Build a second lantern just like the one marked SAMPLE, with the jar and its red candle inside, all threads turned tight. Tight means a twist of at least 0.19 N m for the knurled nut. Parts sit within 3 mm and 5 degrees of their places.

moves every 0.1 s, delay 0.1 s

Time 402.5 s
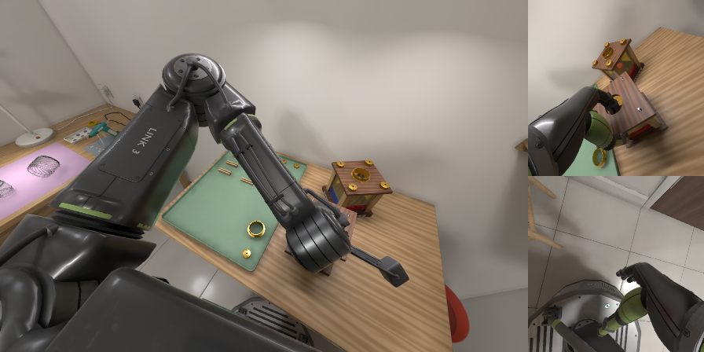C548 R571745184464576554550565443096t515488623i521606624m504606625r487607622l472604602e561619169 L539605292502600502450503414044t515485625i523427625m507426626r490457556l478458551e477532323 E519548

Lt500505500i500492500r500500504l500502505
Lt500502500m500496500r500501505l500501504
Lt500499500i501499500r500501503l501502504
Lt500498500r500503504l501501504
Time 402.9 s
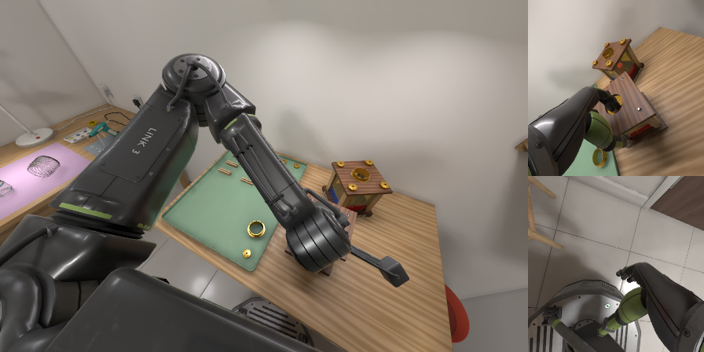C548 R571745184464576554550565443096t515488623i521606624m504606625r487607622l472604602e561619169 L539605292502600502450503414057t515490625i523418625m507418626r490458560l478460555e477532323 E519548

Ll501501504
Lr500502503
Lr500500502
Ll500500501
L499494501r500499501
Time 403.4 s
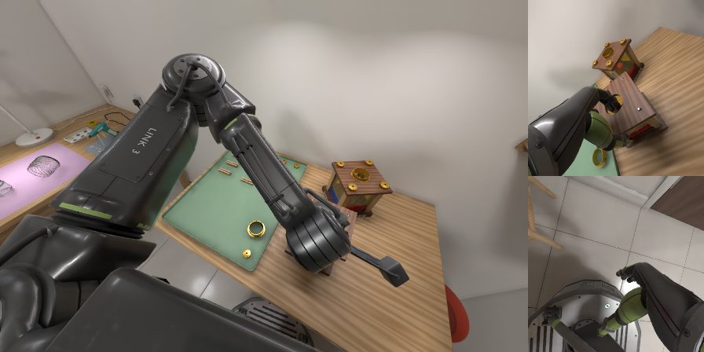C548 R571745184464576554550565443096t515488623i521606624m504606625r487607622l472604602e561619169 L539605292502600502450503414055t515488625i524419625m507418626r490461564l479461559e477532323 E519548

L499484501r500499501
L497477502500504500500t500495500i500505500m500505500
L494477505500511500500
L491482509500515500500i500505500m500506500e464489504
